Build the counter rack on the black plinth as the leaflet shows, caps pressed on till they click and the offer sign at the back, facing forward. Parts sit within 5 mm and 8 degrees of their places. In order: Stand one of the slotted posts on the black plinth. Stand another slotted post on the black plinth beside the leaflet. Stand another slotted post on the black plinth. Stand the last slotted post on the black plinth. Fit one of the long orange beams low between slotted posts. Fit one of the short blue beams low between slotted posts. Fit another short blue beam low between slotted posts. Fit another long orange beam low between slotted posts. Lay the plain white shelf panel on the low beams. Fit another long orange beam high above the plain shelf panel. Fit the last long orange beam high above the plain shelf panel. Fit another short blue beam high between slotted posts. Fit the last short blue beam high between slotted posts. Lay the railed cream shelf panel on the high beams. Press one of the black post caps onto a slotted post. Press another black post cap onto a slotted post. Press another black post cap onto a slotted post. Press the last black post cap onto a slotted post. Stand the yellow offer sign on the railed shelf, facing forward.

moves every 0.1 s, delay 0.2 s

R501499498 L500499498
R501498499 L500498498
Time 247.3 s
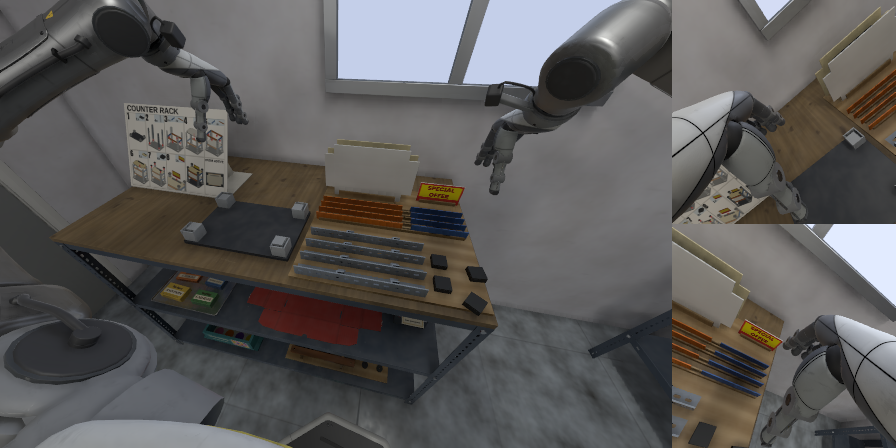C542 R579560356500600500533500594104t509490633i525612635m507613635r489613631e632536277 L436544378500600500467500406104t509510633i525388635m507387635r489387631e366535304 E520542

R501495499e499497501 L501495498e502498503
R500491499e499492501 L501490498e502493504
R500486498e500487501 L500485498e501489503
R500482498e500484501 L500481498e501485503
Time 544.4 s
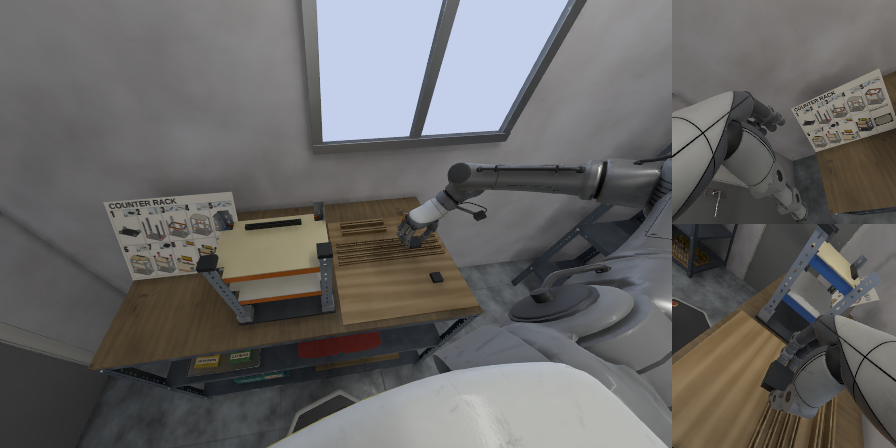C548 R560641363499600499402499478032t515528634i525576635m507577635r489571631e632550312 L351542297500600500539500408104t509510633i525388635m507387635r489387631e349533195 E477547

R451468507t500515496
R452468507500501501500t500515496
R451467507500501501500t500515496e479507525
R452467507500502502500t500515496e476504526
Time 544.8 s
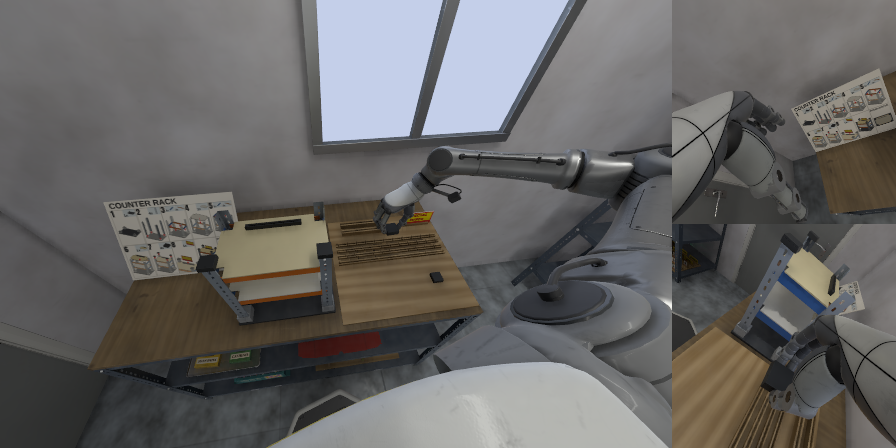C548 R540628367499600499402498481032t515528634i525576635m507577635r489571631e626553319 L351542297500600500539500408104t509510633i525388635m507387635r489387631e349533195 E477547

R452467507t500515496
R453467506500501501500t500515496
R453467506t500515496
R452466507500501501500t500515496
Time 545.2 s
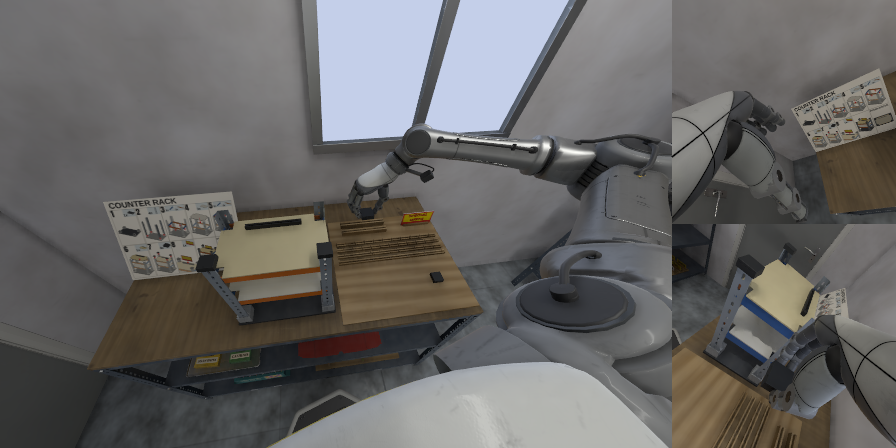C548 R520615370497600499402497482032t515528634i525576635m507577635r489571631e617555329 L351542296500600500539500408104t509510633i525388635m507387635r489387631e350533195 E477547

R453467506t500515496
R454468506500501501500t500515496
R460472505t500515496
R468477504t500515496
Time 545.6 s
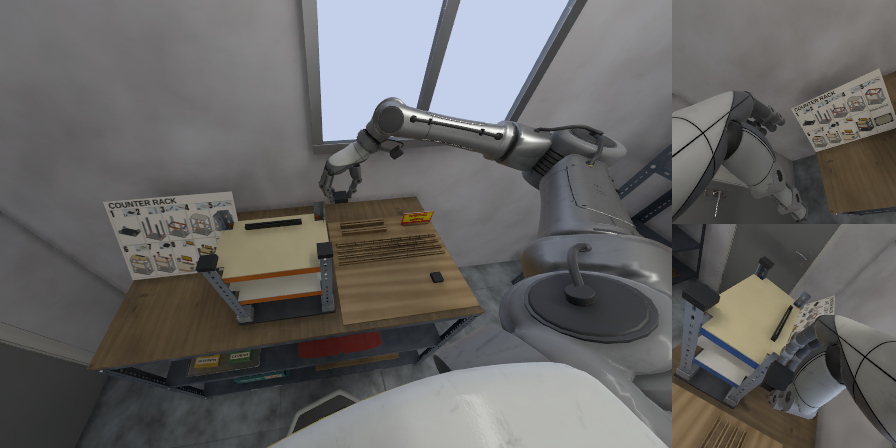C548 R500601373497600498401497483032t515528634i525576635m507577635r489571631e603556340 L351542296500600500539500408104t509510633i525388635m507387635r489387631e350533195 E477547

R479489502t500515496
R490505500t500515496
R499513500t500515496
Rt500515496
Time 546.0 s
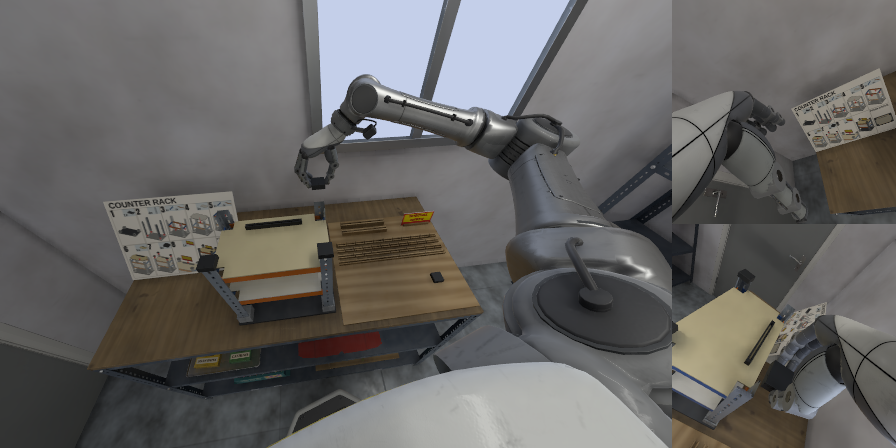C548 R486592375497600498401497484032t515528634i525576635m507577635r489571631e592555347 L351542296500600500539500408104t509510633i525388635m507387635r489387631e350533194 E477547

Rt499515496
Rt499515496
Rt499515496
Rt499515496
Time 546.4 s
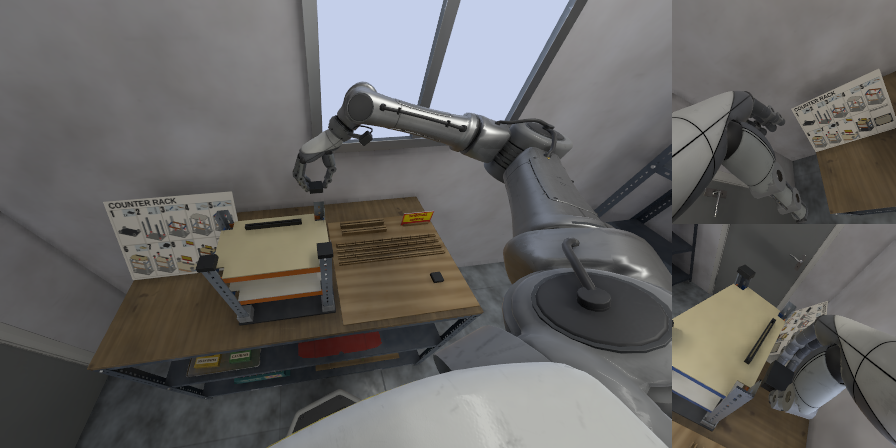C548 R485596375497600498401496484032t515528634i525576635m507577635r489571631e591557347 L351542296500600500539500408104t509510633i525388635m507387635r489387631e350533194 E477547

Rt499515496
R502500500t499515496
Rt499515496
Rt499515496
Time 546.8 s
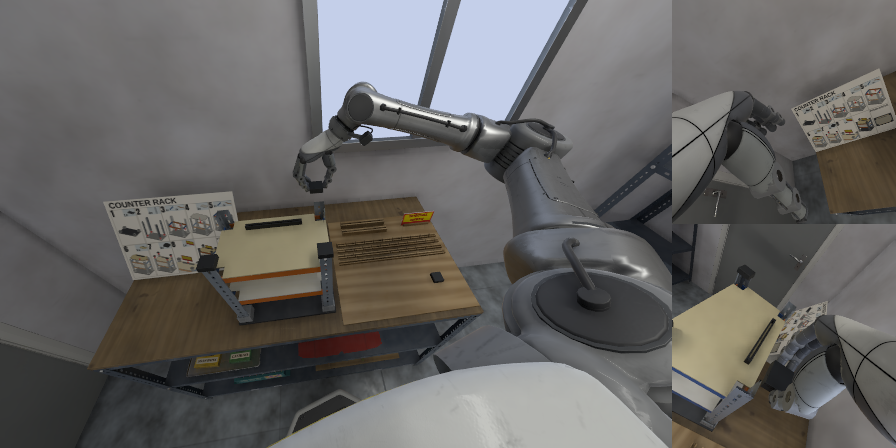C548 R485596375497600498401496484032t515528634i525576635m507577635r489571631e591557347 L351542296500600500539500408104t509510633i525388635m507387635r489387631e350533195 E477547

Rt499515496
Rt499515496
R502500498t499515496
R503504492500501500500t499515496i500491498e505497498
R505508486t499514496e506500497
R505511484500501500500t499514496
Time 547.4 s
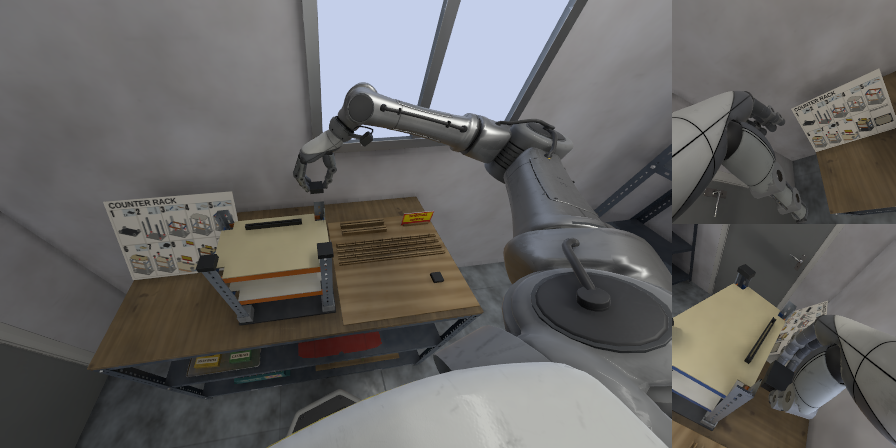C548 R486596375496600498401496484032t515528634i525576635m507577635r489571631e591557347 L351542296500600500539500408104t509510633i525388635m507387635r489387631e350533194 E477547

R505513486t499515496
R504514491t499515496
R502512495t499515496
R501508498500500500500t499515496
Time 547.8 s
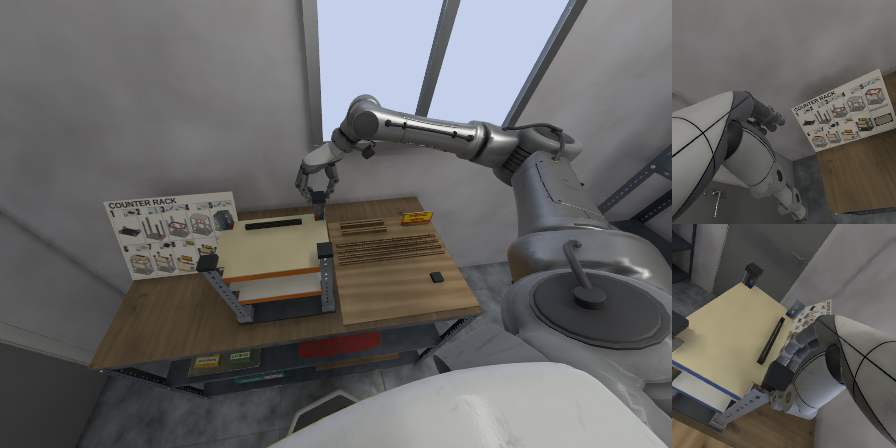C548 R487601369497600498401496485032t515528634i526576635m507576635r489571631e594558345 L351542296500600500539500408104t509510633i525388635m507387635r489387631e350533195 E477547

Rt499515496
Rt499515496
Rt499515497
Rt499515497
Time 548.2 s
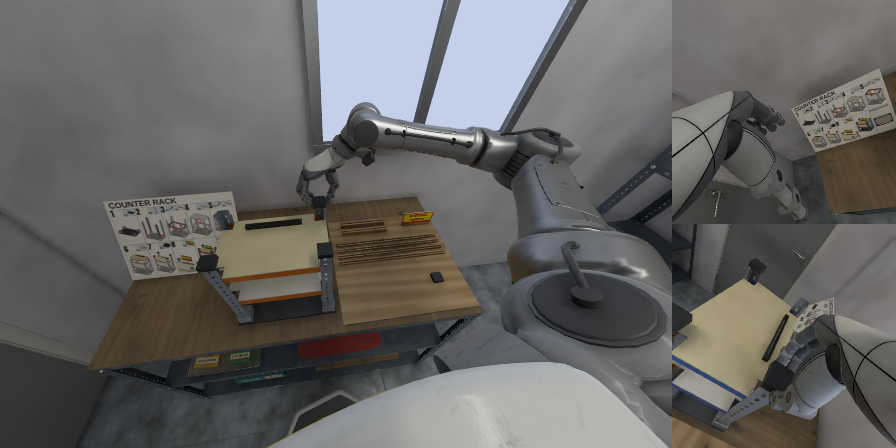C548 R487604369497600498401496486032t515528634i526576635m507576635r489571631e595559345 L351542296500600500539500408104t509510633i525388635m507387635r489387631e350533194 E477547

R501500499t500515496
R500502500t500515496
R500505500t500515496
R501506499t500515496
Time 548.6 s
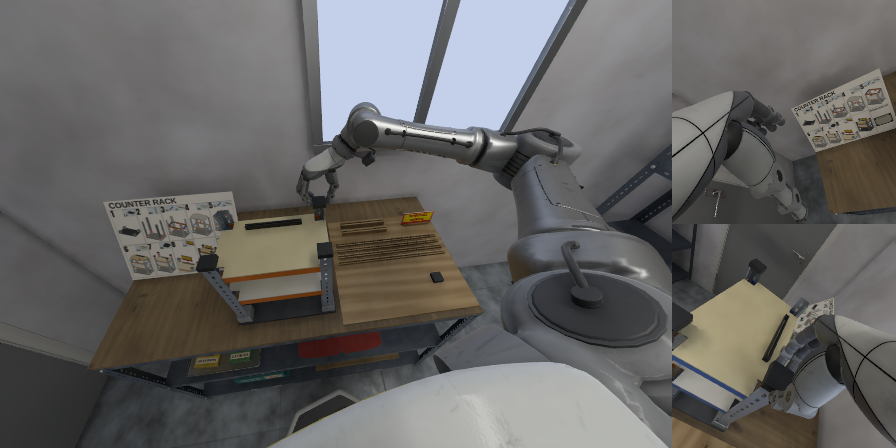C548 R487604369497600498401496485032t515528634i526576635m507576635r489571631e595559345 L351542296500600500539500408104t509510633i525388635m507387635r489387631e350533195 E477547

R502507499t500515496
R501507499t500515496
R501506499t500515496
R501504499501500500500t500515496
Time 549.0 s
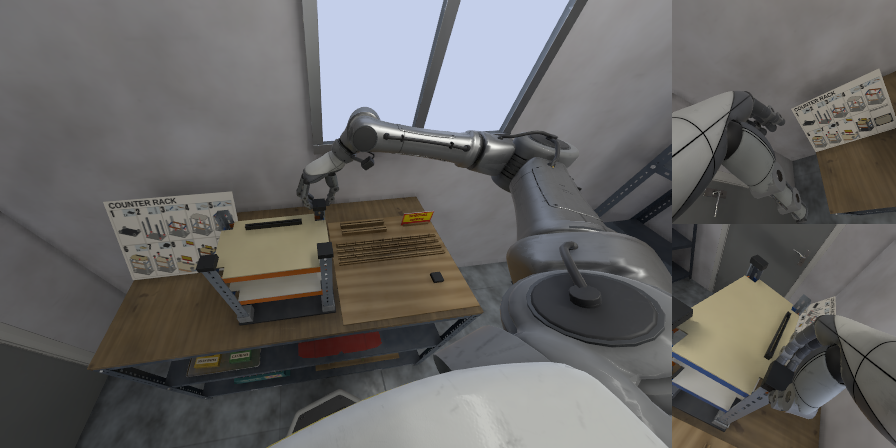C548 R487607369497600498401497485032t515528634i526576635m507576635r489571631e595561345 L351542296500600500539500408104t509510633i525388635m507387635r489387631e350533195 E477547

Rt500515496
R501503499t500515497
Rt500515497
Rt500515497
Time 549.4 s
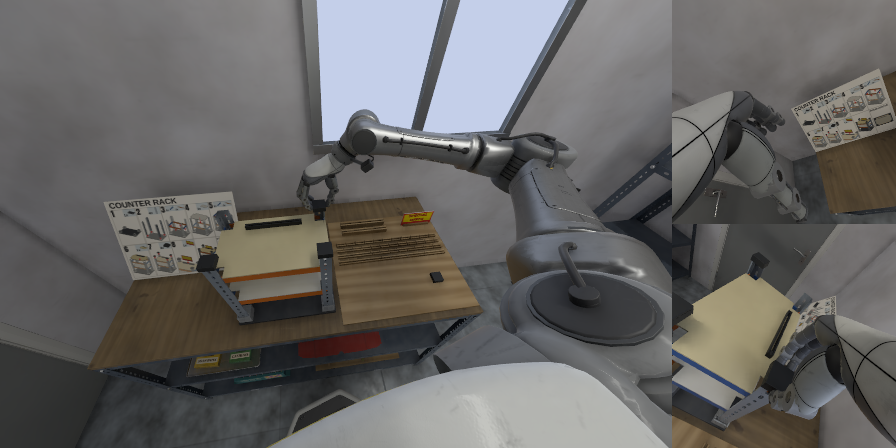C548 R487608369497600499401497485032t515528634i526576635m507576635r489571631e595562345 L351542296500600500539500408104t509510633i525388635m507387635r489387631e350533195 E477547

Rt500515496
R501501499t500515496
R501499499t500515496
R501498499t500515497
R501497499t500515497
R501496499t500515496
R501497499t500515496
Rt500515496
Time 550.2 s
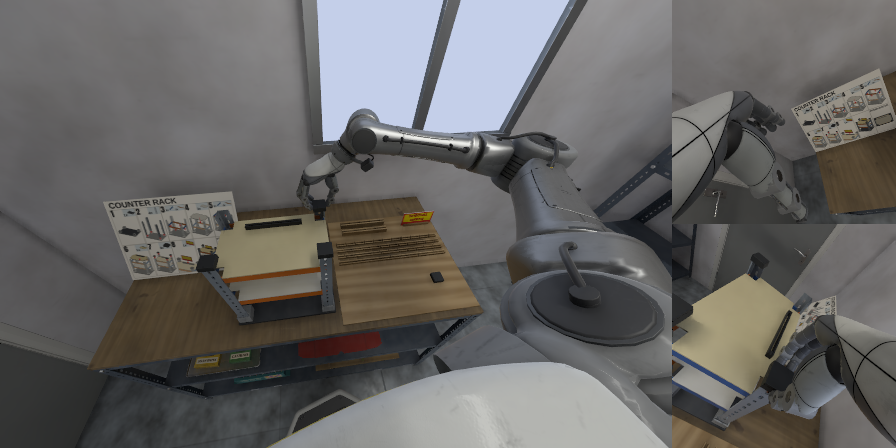C548 R487608369497600499401497485032t515528634i526576635m507576635r489571631e595561345 L351542296500600500539500408104t509510633i525388635m507387635r489387631e350533195 E477547

Rt500515496
Rt500511498i499493499m499495499
Rt500504499i500498499m500498499
Rt500499500i500501500m500501500
Rr500501500
Ri500501500m500501500r500502500
Rt500499500i500501500m500501500r500502500
Rt500498500i500503500m500503500r500504500
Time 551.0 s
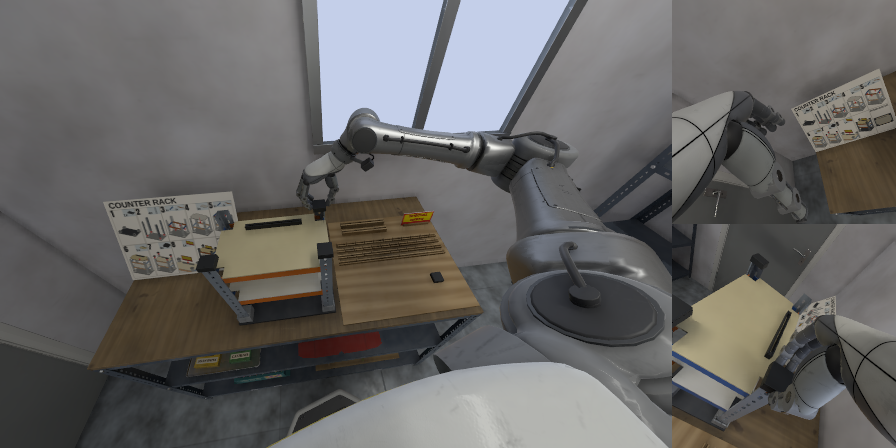C548 R487607369497600499401497485036t514526634i526577635m507578635r489572632e595561345 L351542296500600500539500408104t509510633i525388635m507387635r489387631e350533194 E477547

Rt499492500i500506500m500506500r500508500
Rt499492500i500506500m500506500r500511500
Ri499504500
hold
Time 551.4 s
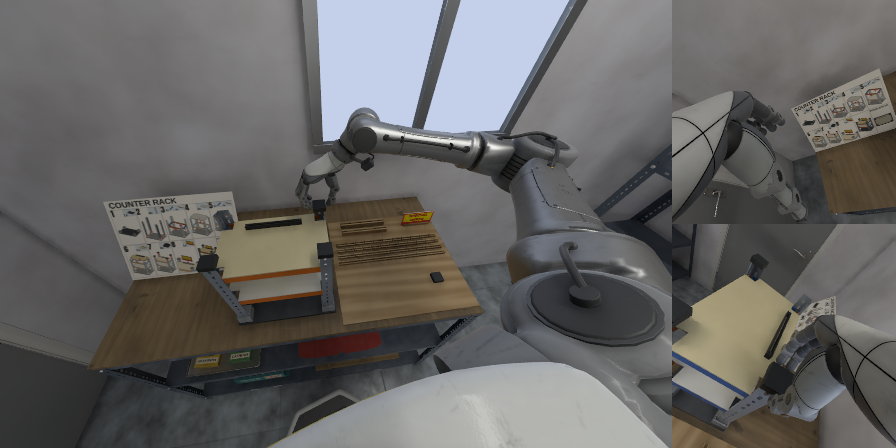C548 R487607369497600499401497485045t514521634i526582635m507583636r489579632e595561345 L351542296500600500539500408104t509510633i525388635m507387635r489387631e350533195 E477547

hold
R502498499
R501489499
R501480499
R503476499
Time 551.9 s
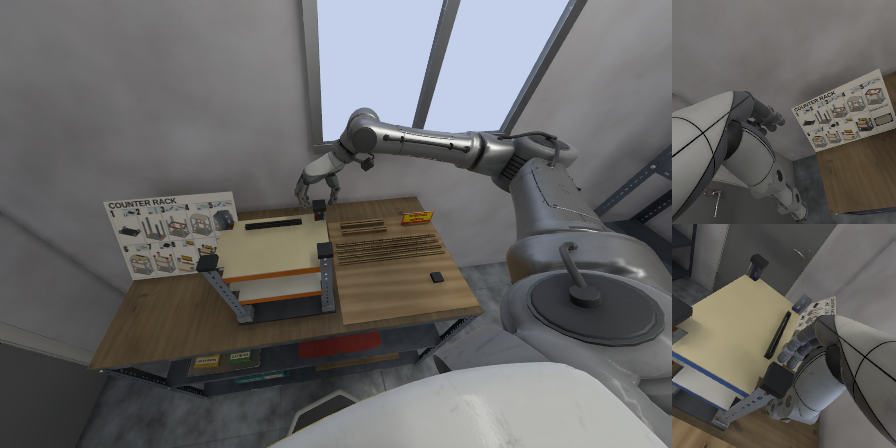C548 R487607369497600499401497485052t513517634i525585635m507585636r489585632e595561345 L351542296500600500539500408104t509510633i525388635m507387635r489387631e350533195 E477547

R507479499500501500500i500499500m500499500
R516488501500504500500
R526498502499507500500
R539509503499510500500t500501500e531491481
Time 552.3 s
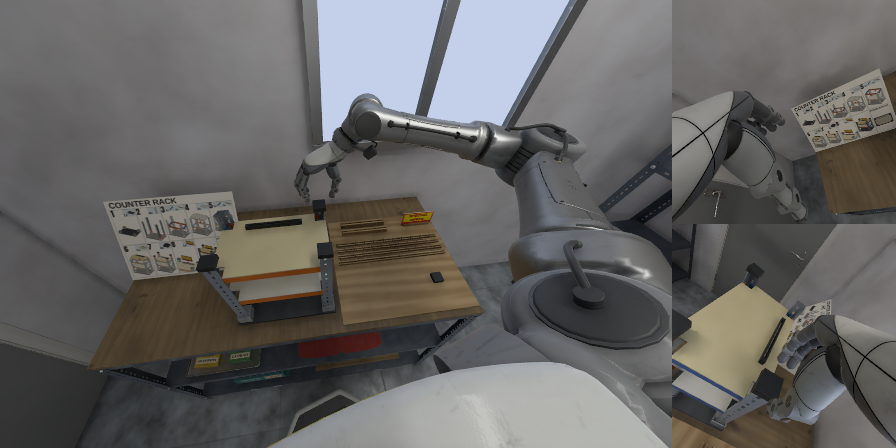C548 R488599369497600499401497486051t513517634i525585635m507585636r489585632e596557345 L351542296500600500539500408104t509510633i525388635m507387635r489387631e350533195 E477547

R548516502500513500500e539491473
R553521502500516499500e542492468
R553523501500518499500e538490467
R552527499500519499500
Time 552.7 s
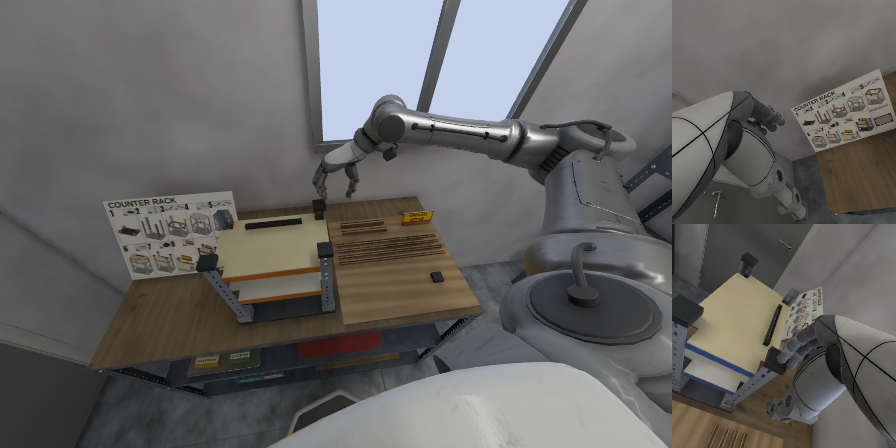C548 R502601370497600499400497500050t513517634i525584635m507584636r489585632e609553337 L351542296500600500539500408104t509510633i525388635m507387635r489387631e350533194 E477547

R551527498500520500500
R549527497500520500500
R547527496500520499500
R545527495500520499500
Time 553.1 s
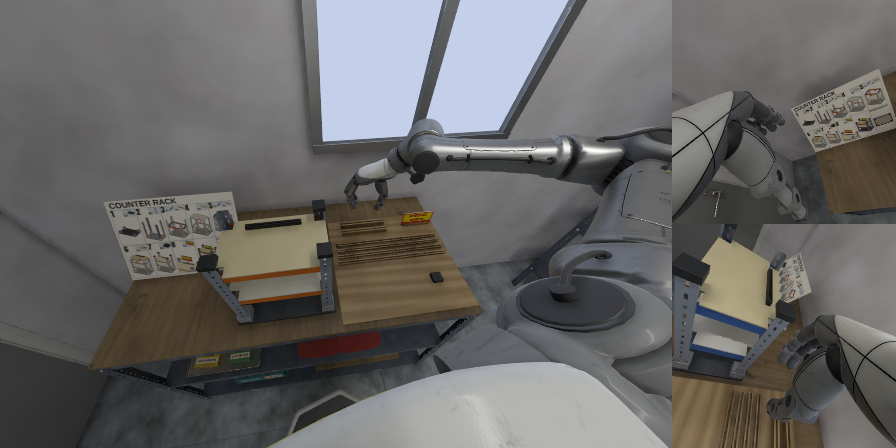C548 R523612371497600500404497526050t513518634i525584635m507584636r489585632e624548322 L351542296500600500539500408104t509510633i525388635m507387635r489387631e350533195 E477547

R545528494500520499500
R544529493500520499500
R543530492500520500500
R542531491500520500500
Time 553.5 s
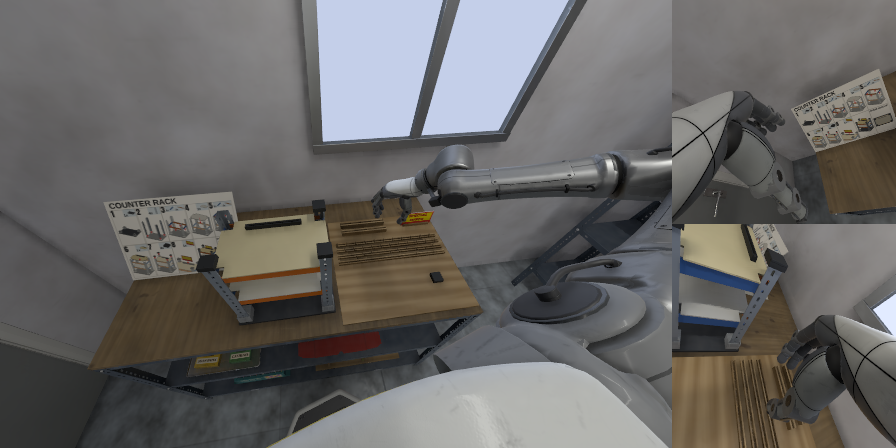C548 R542624370498600500415498553050t513518634i525584635m507584636r489585632e632543310 L351542297500600500539500408104t509510633i525388635m507387635r489387631e349533195 E477547

R542531490500520499500
R542532489500520499500
R542534489500520499500
R541536488500520500500
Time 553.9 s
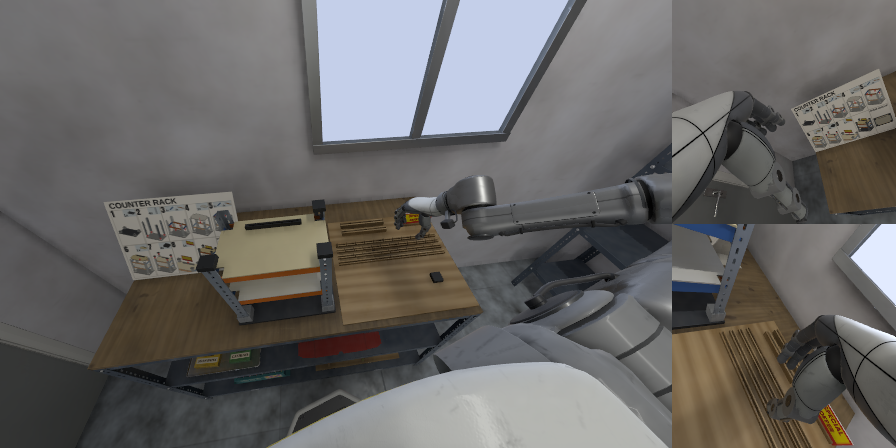C548 R557635367498600500431499572050t513518634i525584635m507584636r489585632e637542301 L351542297500600500539500408104t509510633i525388635m507387635r489387631e349533195 E477547

R542538487501520500500
R541539486501519499500
R539541486500518499500
R535541487500516499500
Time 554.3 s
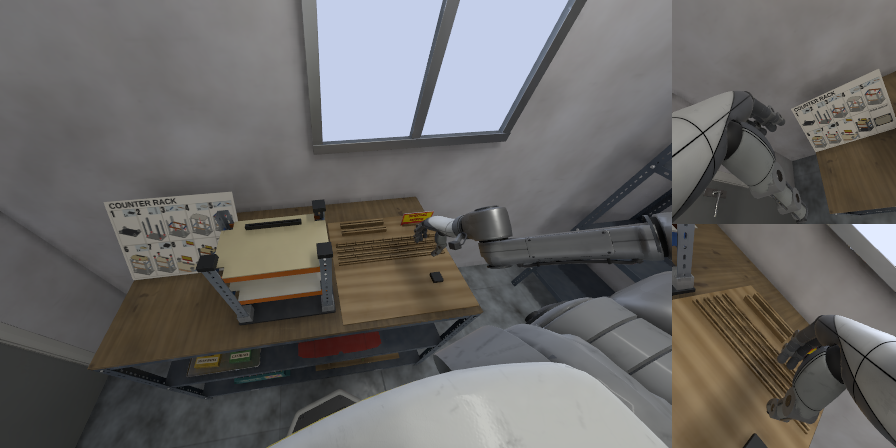C548 R576651363498600500457499590050t513518634i525584635m507584636r489585632e643552291 L351542297500600500539500408104t509510633i525388635m507387635r489387631e349533195 E477547

R530541488500514499500
R521535491500511499500
R512528494500508499500
R504515497
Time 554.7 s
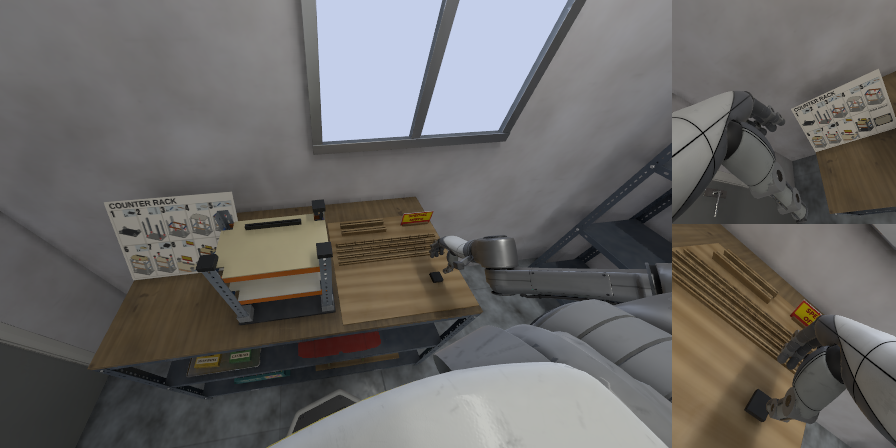C548 R591668358499600500479500598050t513518634i525584635m507584636r489585632e645568278 L351542297500600500539500408104t509510633i525388635m507387635r489387631e349533196 E477547

R501505499
hold
hold
hold
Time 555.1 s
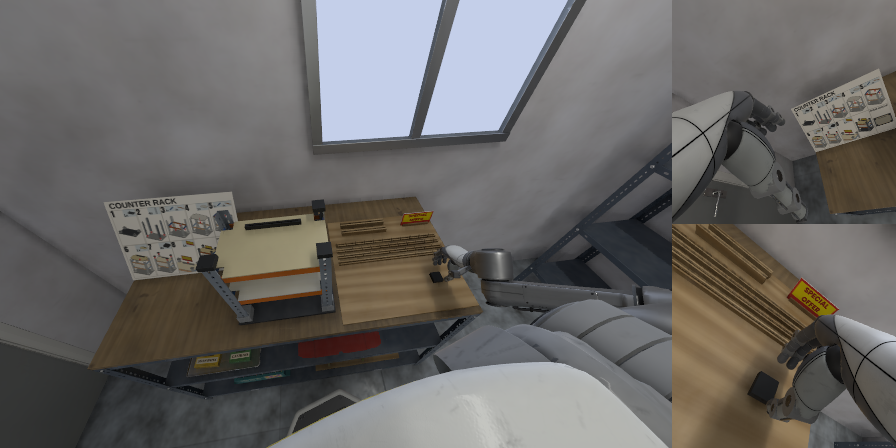C548 R594676357500600500486500599050t513518634i525584635m507584636r489585632e644577275 L351542297500600500539500408104t509510633i525388635m507387635r489387631e349533196 E477547

hold
hold
R499499499
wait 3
R500507499
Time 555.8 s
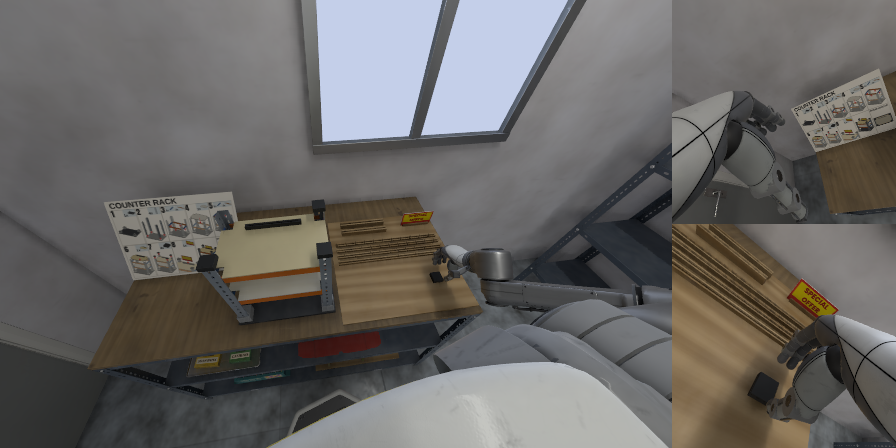C548 R594675357500600500486500599050t513518634i525584635m507584636r489585632e644577275 L351542297500600500539500408104t509510633i525388635m507387635r489387631e349533196 E477547

R500515499
R500520499e495518499
R500520500e494518500
R500518500e494518499
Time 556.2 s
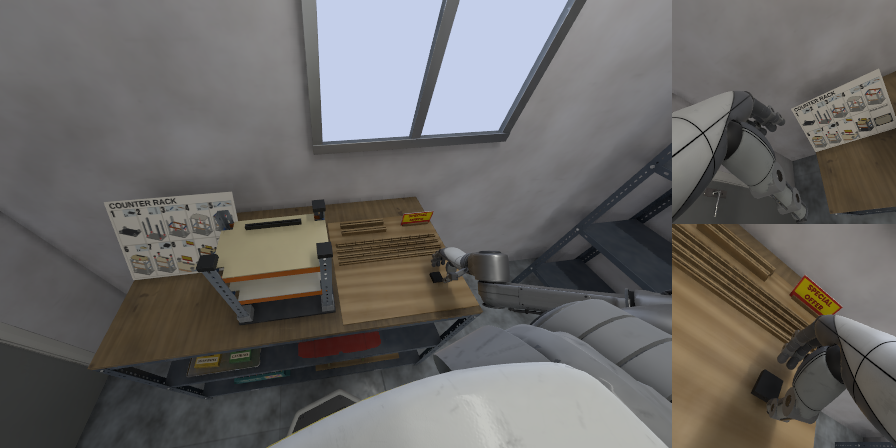C548 R594680357500600500486500599050t513518634i525584635m507584636r489585632e644580274 L351542297500600500539500408104t509510633i525388635m507387635r489387631e349533196 E477547

R500514499e495515498
R500508498e497508499
hold
hold
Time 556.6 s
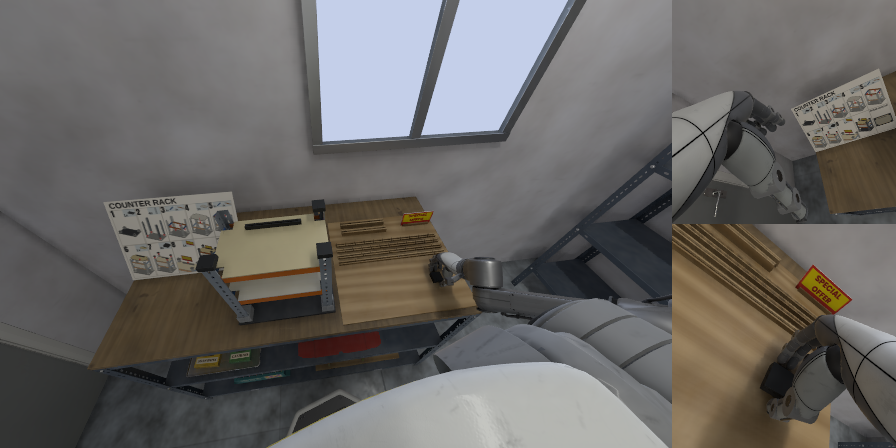C548 R594687357500600500486500599050t513518634i525584635m507584635r489585632e641586274 L351542297500600500539500408104t509510633i525388635m507387635r489387631e349533195 E477547

R500500499500500501500t500502500i500498500m500498500r500498500
Rt501505500i500495500m500494500r500494500
Rt501508500i500492500m500491500r500491500
Rt502511500i500495500
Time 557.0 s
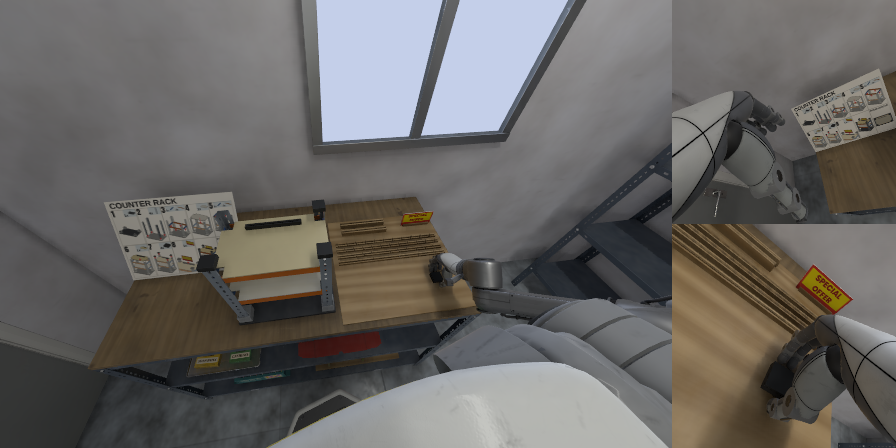C548 R594687357500600500486500599048t513518634i525583635m507583635r489584632e641587274 L351542297500600500539500408104t509510633i525388635m507387635r489387631e349533196 E477547

Rt501504500i500495500m500495500r500495500
Rt501504500i500495500m500496500r500496500
Rt500505499i500497499m500498499r500495500
Rt501513497i500495498m500497498
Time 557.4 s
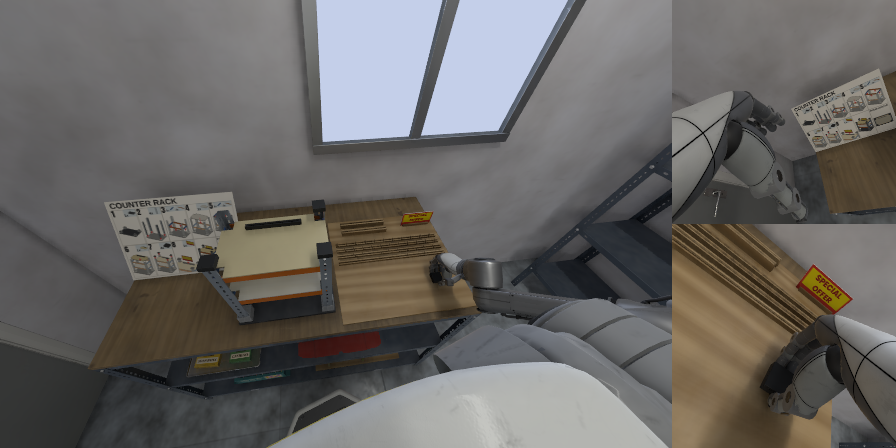C547 R594687357500600500486500599035t514524634i525576636m507575636r489575632e641587274 L351542297500600500539500408104t509510633i525388635m507387635r489387631e349533196 E477547

Rt502519495i499493498m499496498
Rt501517496
Rt501516496i499491498m500494499r500499500
R500495500t501515497i499490498
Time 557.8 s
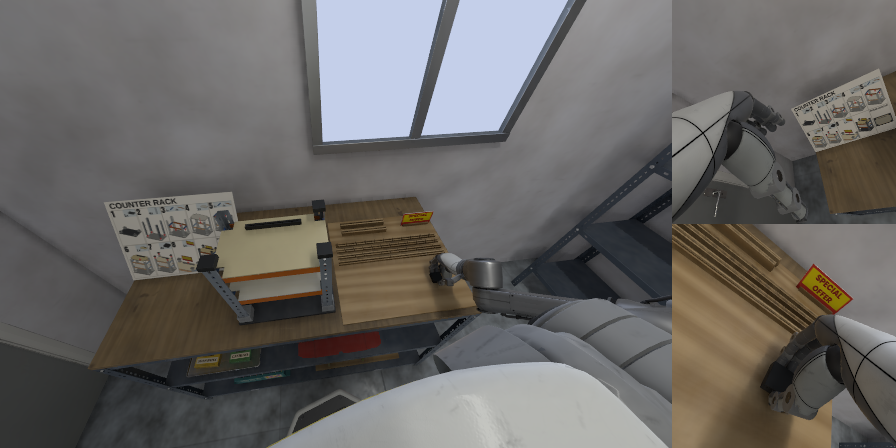C548 R594687357500600500486500599032t515527634i525575635m506575635r489571632e641587274 L351542297500600500539500408104t509510633i525388635m507387635r489387631e349533196 E477547

R500489499t501516496m500493498r500499500
R501482499t501516496
R501478499t501516496
R500476499t501516496
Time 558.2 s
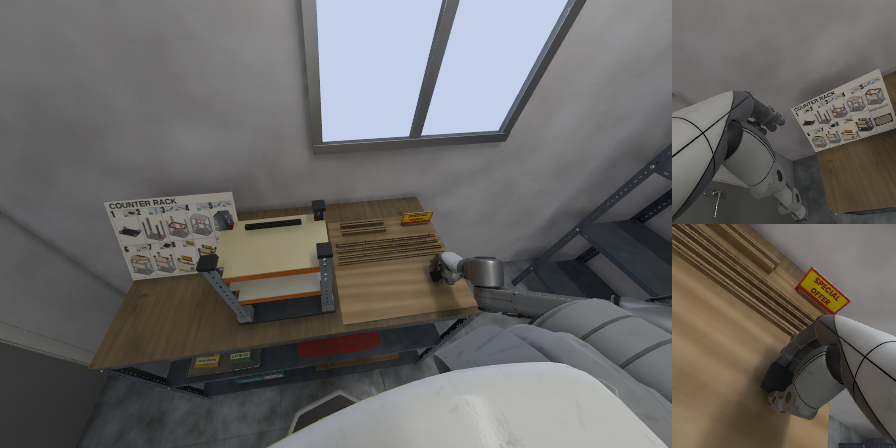C548 R593684357499600500486500599032t515526634i525575635m507575635r489570631e642585274 L351542297500600500539500408104t509510633i525388635m507387635r489387631e349533195 E477547

R500478499t501516496
R501486499t501516496
Rt500516496
Rt500516496
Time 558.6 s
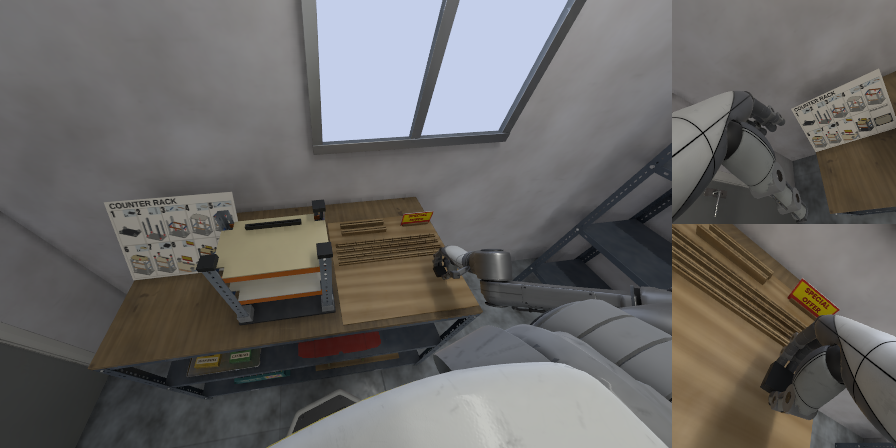C548 R594675357500600500486500599032t515526634i525575635m507575635r489570631e644577275 L351542297500600500539500408104t509510633i525388635m507387635r489387631e349533196 E477547

Rt500516496
R499498500t500516496
R492490501497500499500t500516496
R484480502494501499500t500516496
R474471504491502498500t500516496
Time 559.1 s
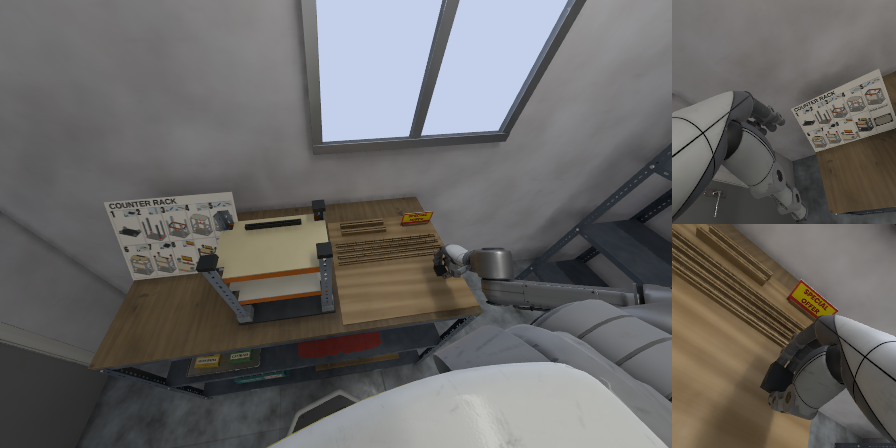C548 R593675357500600500486500599032t515526634i525575635m507575635r489570631e644576275 L351542297500600500539500408104t509510633i525388635m507387635r489387631e349533195 E477547

R467465505489502497500t500516496
R462461506487502497500t500516496
R460459505485502497500t500516496
R459459505485502497500t500516496
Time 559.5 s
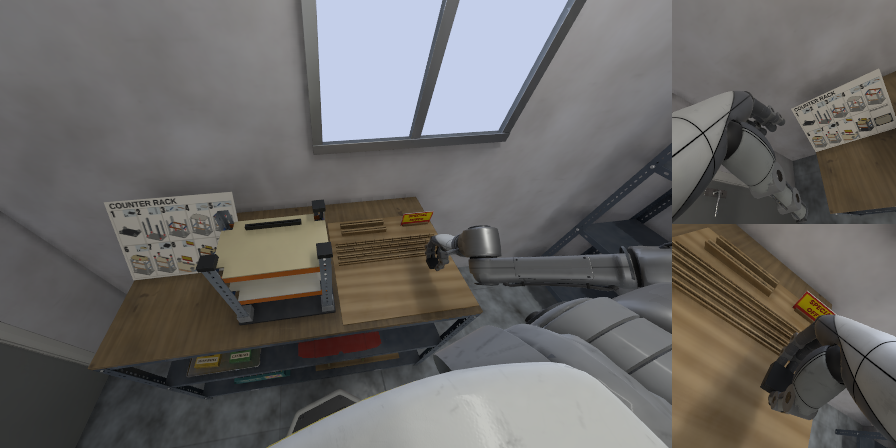C548 R582663358502599487489513598032t515526634i525575635m507575635r489569631e643565288 L351542297500600500539500408104t509510633i525388635m507387635r489387631e349533195 E477547

R458459504486502497500t500516496
R457460504486502497500t500516496
R455461504487502497500t500516496
R455462505488502497500t500516496
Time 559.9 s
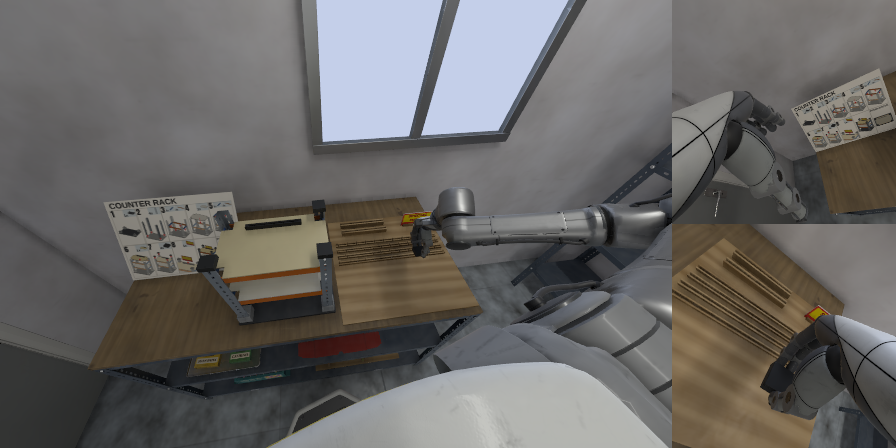C548 R566647360506595468493533594032t515526634i525575635m507575635r489569631e637560303 L351542297500600500539500408104t509510633i525388635m507387635r489387631e349533195 E477547

R454463505489501498500t499516496
R454463504491501498500t499516496
R454464503492501499500t499516496
R454465503494501499500t499516496
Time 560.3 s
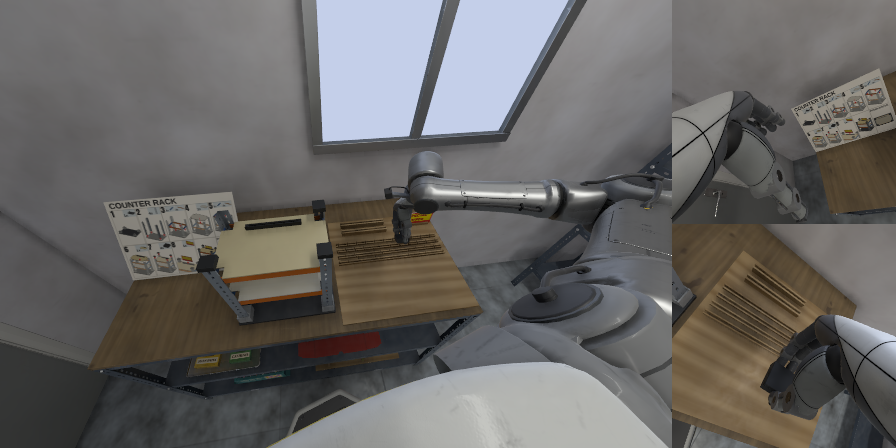C548 R550634361508589454497546589032t515526634i525575635m507575635r489569631e626566318 L351542297500600500539500408104t509510633i525388635m507387635r489387631e349533195 E477547

R453465503495500499500t499516496
R452466503t499516496e457494536
R452468501t499516496e459483533
R452469501501500501500t499516496e460474530
